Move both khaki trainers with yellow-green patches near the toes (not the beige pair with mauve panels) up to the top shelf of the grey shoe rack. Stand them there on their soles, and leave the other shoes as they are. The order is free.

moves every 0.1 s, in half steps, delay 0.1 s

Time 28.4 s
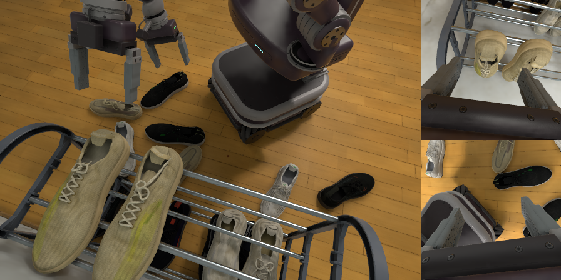C564 R467652393522593471404526510094e490547438 L448592316481580443595500469094e524544370

hold
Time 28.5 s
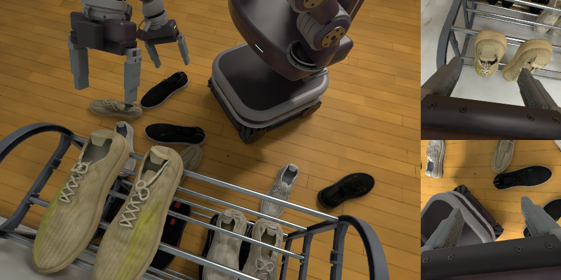C564 R467652393522593471404526510094e490547438 L448592316481580443595500469094e524544370

hold
hold
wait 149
done
